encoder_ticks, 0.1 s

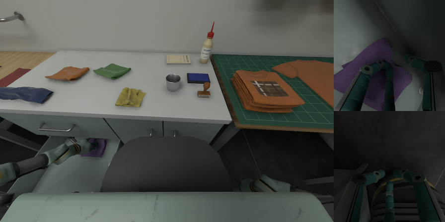R joints -17 73 -51 114 -164 52 73, 132 -419 -21, 0 0 -100, -87 50 0, 24, tips 0 -20 147, 18 10 146, -17 10 147. L joints 16 72 -66 88 -165 15 49, 402 498 20, 57 -6 -82, 80 -20 57, 26, tips 0 44 147, 8 -4 147, -8 -4 146. Torso joints 136. Base. Head 0 52. Camera 97 0 764, 62 0 -79, 0 -100 0
1853,2878,1472,3340,181,2642,2876,24,0,-20,147,18,10,146,-17,10,147,2229,2862,1294,3050,172,2217,2605,26,0,44,147,8,-4,147,-8,-4,146,136,0,0,2048,2046,2636

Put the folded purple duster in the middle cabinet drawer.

1852,2879,1472,3341,181,2642,2877,24,0,-20,147,18,10,147,-17,10,147,2211,2872,1313,3067,174,2224,2600,26,0,45,147,8,-5,147,-8,-5,147,136,0,0,2048,2046,2636
